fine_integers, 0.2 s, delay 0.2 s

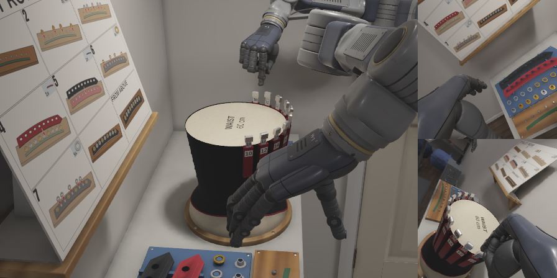R 494 -259 301, 11 24 -96, 41 87 27, 0, tips 21 44 80, 17 47 124, 6 44 74, -10 40 66, -22 39 60. L 432 392 363, 0 0 -100, -100 0 0, 96, tips 15 12 123, 21 -106 124, 4 -106 125, -13 -107 122, -28 -104 102. Base. Camera 445 860 728, 14 -87 -46, -99 -14 -5
49376,-25924,30054,6655,29835,4077,0,2126,4403,8031,1733,4707,12426,603,4366,7413,-976,4040,6602,-2208,3871,5974,43154,39224,36252,22201,-22214,-61,9600,1502,1198,12309,2111,-10566,12423,400,-10619,12530,-1256,-10690,12154,-2815,-10436,10223,0,0,0

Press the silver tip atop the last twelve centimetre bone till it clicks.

47256,-24755,28835,8881,28968,4115,0,2128,4446,8038,1745,4636,12411,604,4365,7404,-944,3971,6682,-2265,3897,6053,42977,39246,36292,22206,-22208,-55,9600,1500,1195,12310,2112,-10563,12425,400,-10616,12531,-1257,-10692,12153,-2816,-10435,10223,-11,-4,-5
